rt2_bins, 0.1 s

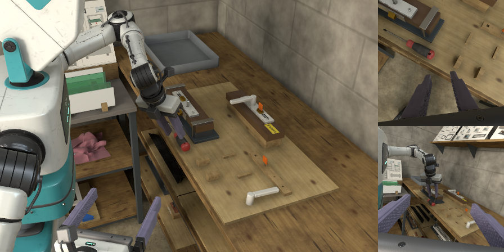R 266 -305 311, 42 90 -7, 91 -42 5, 128. L 443 151 147, 35 22 -91, 74 -67 13, 40. Base. Camera 268 -974 933, 16 82 -56, 98 -19 0

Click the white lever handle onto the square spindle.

0 128 128 128 128 128 128 0 136 114 125 135 123 117 176 128 128 128
